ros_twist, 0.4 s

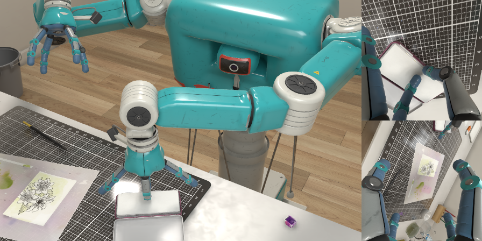R 472 -279 205, 54 37 -76, 84 -28 46, 124, tips 0 -69 124, 68 0 123, 0 68 123, -68 0 123. L 565 16 34, -1 0 -100, -82 -58 1, 8, tips 0 11 123, 92 0 112, 0 -10 123, -96 0 108. Camera 1056 403 662, -69 -42 -59, -52 86 -1

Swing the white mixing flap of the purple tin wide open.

right_twist: {linear: {x: 0.000, y: 0.000, z: 0.000}, angular: {x: 0.00, y: 0.00, z: 0.00}}
right_gripper: {position: 0.125}
right_thumb: {thumb_x: 0.000, thumb_y: 0.000, thumb_z: 0.000}
right_index: {index_x: 0.000, index_y: 0.000, index_z: 0.000}
right_middle: {middle_x: 0.000, middle_y: 0.000, middle_z: 0.000}
right_ring: {ring_x: 0.000, ring_y: 0.000, ring_z: 0.000}
left_twist: {linear: {x: 0.009, y: 0.000, z: -0.002}, angular: {x: -0.01, y: 0.02, z: 0.00}}
left_gripper: {position: 0.018}
left_thumb: {thumb_x: 0.000, thumb_y: 0.012, thumb_z: 0.000}
left_index: {index_x: 0.000, index_y: 0.000, index_z: 0.000}
left_middle: {middle_x: 0.000, middle_y: -0.014, middle_z: 0.000}
left_ring: {ring_x: 0.000, ring_y: 0.000, ring_z: 0.000}
